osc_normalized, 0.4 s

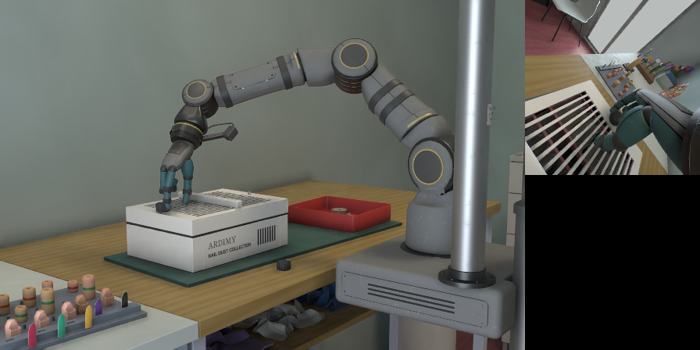R 467 286 125, 0 0 -100, -18 98 0, 29, tips 12 12 104, 14 71 106, 5 36 62. Base. Camera -517 1225 385, 63 -76 -15, -77 -63 -1

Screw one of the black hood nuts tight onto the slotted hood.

[0.041, 0.048, -0.005, 0.000, 0.001, 0.215, 0.24, 0.000, 0.000, 0.000, -0.007, -0.021, -0.001, 0.000, 0.000, 0.000, 0.000, 0.000, 0.000]
